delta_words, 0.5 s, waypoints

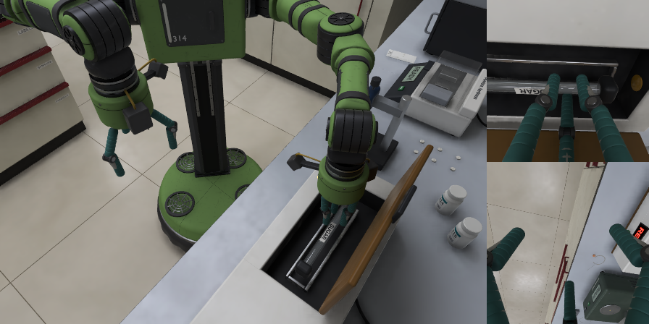R -182 452 401, 0 100 0, 99 0 13, 102. L 184 598 354, 9 99 -6, 13 5 99, 24. Camera 720, 0 77 64, 100 0 0

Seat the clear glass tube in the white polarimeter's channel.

R right 0 L down 24 tipaway 0 close 12
